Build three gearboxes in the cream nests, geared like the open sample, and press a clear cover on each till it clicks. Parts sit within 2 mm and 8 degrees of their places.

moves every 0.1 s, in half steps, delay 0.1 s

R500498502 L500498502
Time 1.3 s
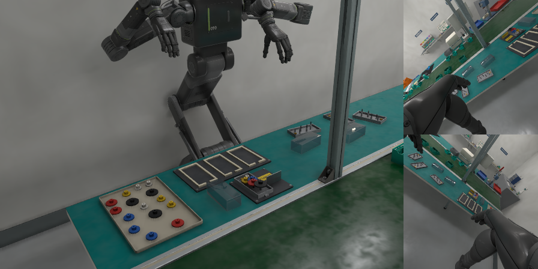C524 R461574635500600500553500415096t515488623i521606624m504606625r487607622l472604602e395577680 L569590643500600500446500584096t515512623i521394624m504394625r487393622l472396602e613558718

R500496502 L500496502
Re501504496 Le499504496
R502498501e500506492 L502498501e501508494
Re500508492 L502502501e501510494
hold
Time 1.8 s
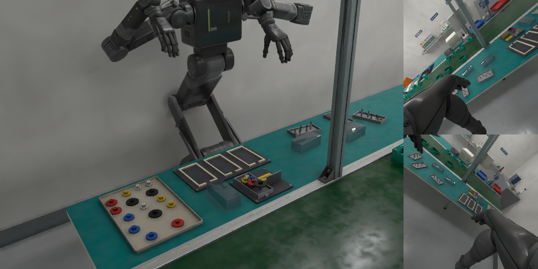C524 R461575635500600500553500415096t515488623i521606624m504606625r487607622l472604602e395577679 L569590643500600500446500584096t515512623i521394624m504394625r487393622l472396602e613559718

L500496502
hold
hold
Re501504498 Le499504496
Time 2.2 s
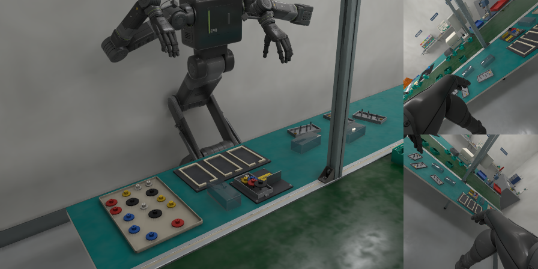C524 R461574635500600500553500415096t515488623i521606624m504606625r487607622l472604602e395577679 L569590643500600500446500584096t515512623i521394624m504394625r487393622l472396602e613560717

hold
Re501506494 Le499506496
hold
Re501506494 Le501506496
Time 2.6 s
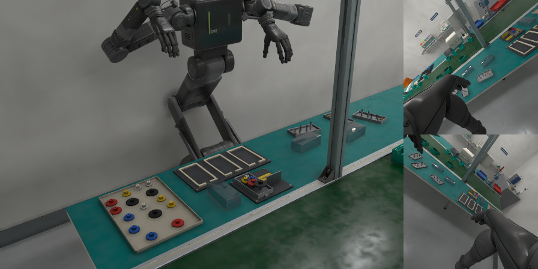C524 R461574635500600500553500415096t515488623i521606624m504606625r487607622l472604602e395578678 L569590643500600500446500584096t515512623i521394624m504394625r487393622l472396602e613560717

hold
Re501506494 Le499508494
hold
Re501506496 Le499506496
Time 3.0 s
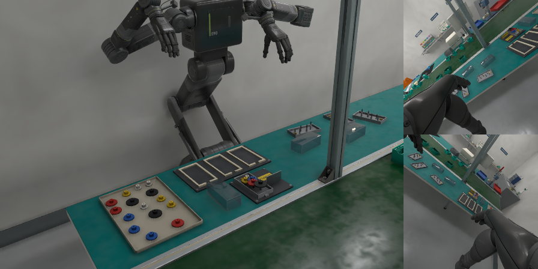C524 R461574635500600500553500415096t515488623i521606624m504606625r487607622l472604602e395578677 L569590643500600500446500584096t515512623i521394624m504394625r487393622l472396602e614561716

hold
hold
Re500502498 Le499502496
hold
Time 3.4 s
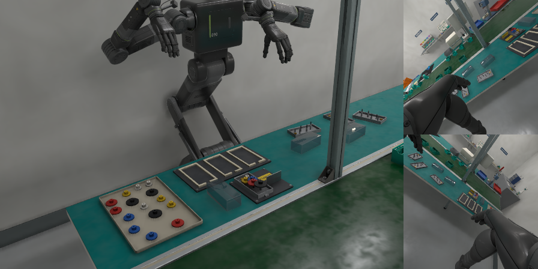C524 R461574635500600500553500415096t515488623i521606624m504606625r487607622l472604602e395579676 L569590643500600500446500584096t515512623i521394624m504394625r487393622l472396602e614562716

hold
hold
hold
hold
B502497500
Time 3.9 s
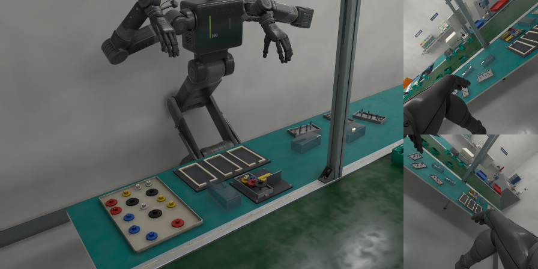C524 R461574635500600500553500415096t515488623i521606624m504606625r487607622l472604602e395579676 L569590643500600500446500584096t515512623i521394624m504394625r487393622l472396602e614563716

B506491500
B512483500
B517476501
B522469501
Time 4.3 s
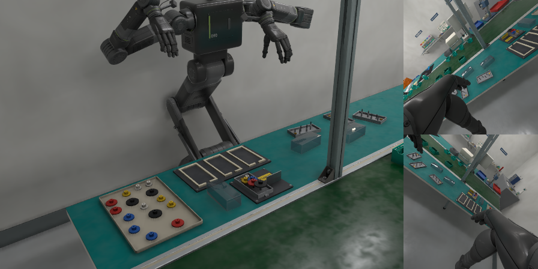C524 R460574632500600500553500415096t515488623i521606624m504606625r487607622l472604602e393579672 L568590641500600500446500584096t515512623i521394624m504394625r487393622l472396602e612563712

B527463501
B531457500
B534452501
B536449501
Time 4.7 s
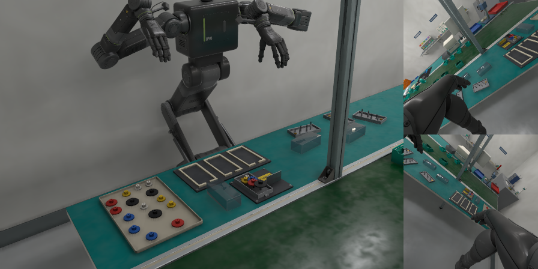C524 R453574614500600500554500416096t515488623i521606624m504606625r487607622l472604602e387579655 L561590623500600500446500584096t515512623i521394624m504394625r487393622l472396602e605563695

B539446501
B541442501
B542441501
B543440501
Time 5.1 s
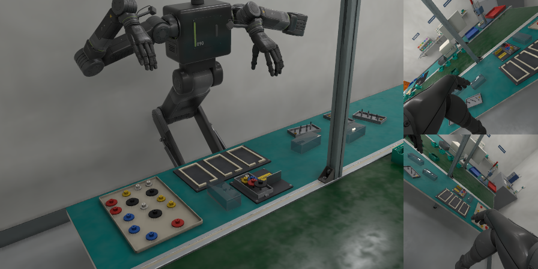C524 R443574588500600500554500416096t515488623i521606624m504606625r487607622l472604602e377579629 L551590597500600500446500584096t515512623i521394624m504394625r487393622l472396602e595563669

B542441501
B541442501
B539445501
B537448501
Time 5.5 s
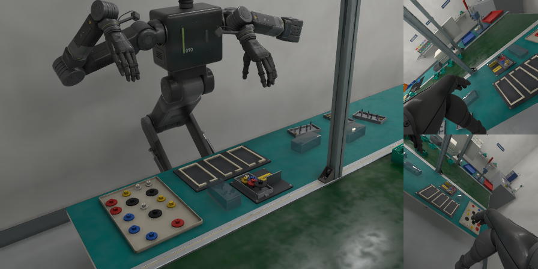C524 R432575559500600500554500416096t515488623i521606624m504606625r487607622l472604602e365579600 L540590569500600501446500584096t515512623i521394624m504394625r487393622l472396602e584563641

B534452501
B531457501
B527462501
B523468501
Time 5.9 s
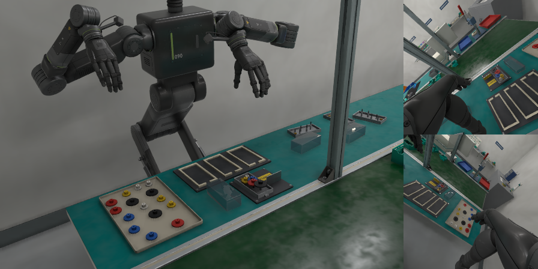C524 R423575536500600501554500416096t515488623i521606624m504606625r487607622l472604602e356579576 L531591545500600501445499584096t515512623i521394624m504394625r487393622l472396602e575563619

B517475500
B513482500
B508489500
hold
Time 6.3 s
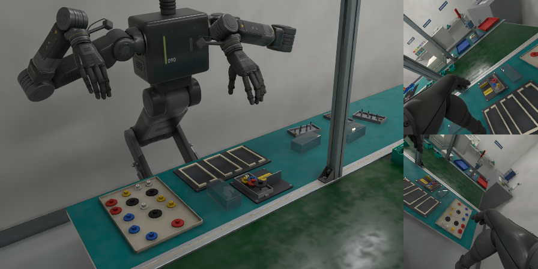C524 R418575523500600500554500416096t515488623i521606624m504606625r487607622l472604602e351579563 L526590533500600501445499584096t515512623i521394624m504394625r487393622l472396602e570563606

hold
hold
hold
hold
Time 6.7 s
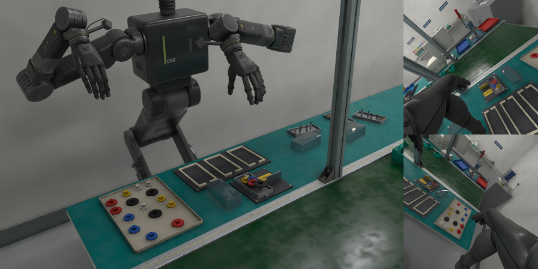C524 R418574522500600500555500416096t515488623i521606624m504606625r487607622l472604602e351579562 L526590532500600500445500584096t515512623i521394624m504394625r487393622l472396602e569563605

hold
hold
hold
hold
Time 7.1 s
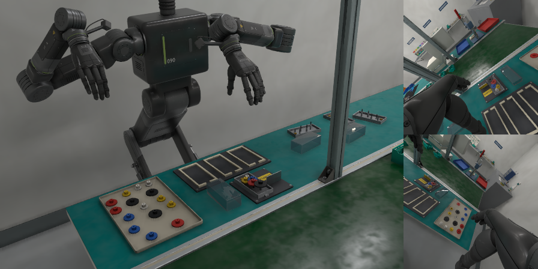C524 R417575522500600500554500416096t515488623i521606624m504606625r487607622l472604602e351579562 L525590532500600500445500584096t515512623i521394624m504394625r487393622l472396602e569563604

R500502502 L500504502e497512497
R502514500e509526494 L500516500e494538491
R502528500e513544486 L500530500e493562487
R502538500e515558484 L502542500e494576485
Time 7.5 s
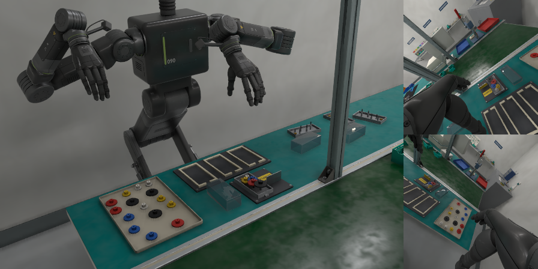C524 R417576522500600500554500416096t515488623i521606624m504606625r487607622l472604602e351581562 L525592532500600500445500584096t515512623i521394624m504394625r487393622l472396602e569566604

R502548500502500501500e515566486 L502550500502500501500e496582483
R504554501e518572487 L502556501e496584483
R502548501e516564488 L502548501e498574484
R500542502e513558486 L500544502e498568484
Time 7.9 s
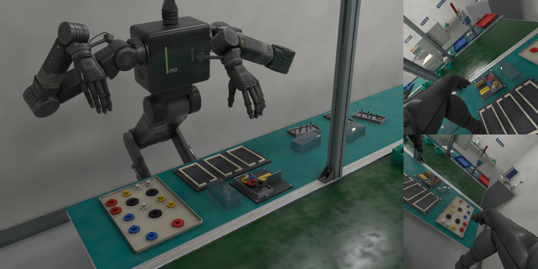C524 R418586521500600501554501416096t515488623i521606624m504606625r487607622l472604602e355594559 L526603531499600502445498584096t515512623i521394624m504394625r487393622l472396602e568583601

R500540502e511556487 L500542502e498566482
R502542501e513556486 L500542502e498566482
R502540501e513554485 L500540502e499564480
R500538502e513554485 L500540502e501558479
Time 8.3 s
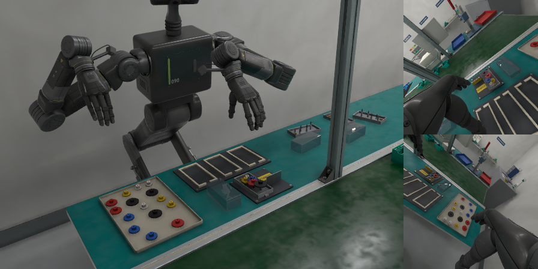C524 R418596521500600501554501416096t515488623i521606624m504606625r487607622l472604602e357607556 L526613531499600502445498584096t515512623i521394624m504394625r487393622l472396602e568597598

R501540504e513556485 L500542502e508550482
R501538504e509552487 L502538501e514536482
R501540504e504548491 L501538504e518528483
R500538502e501544494 L501538504e520524483
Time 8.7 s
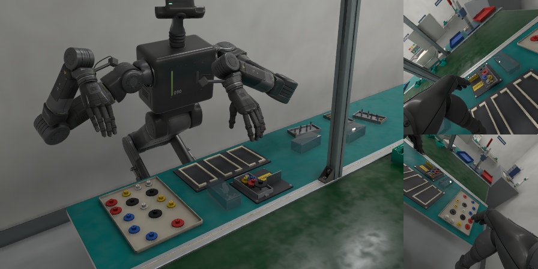C524 R418605521500600501554501416096t515488623i521606624m504606625r487607622l472604602e360618553 L526622531499600501445498584096t515512623i521394624m504394625r487393622l472396602e570608594

R499538502e499542496 L501536504e520522481
R499536504e497540497 L499534504e519518479
R499528506e498536492 L499528504e517518477
R499516506e499526488 L499514504498500499500e513514478
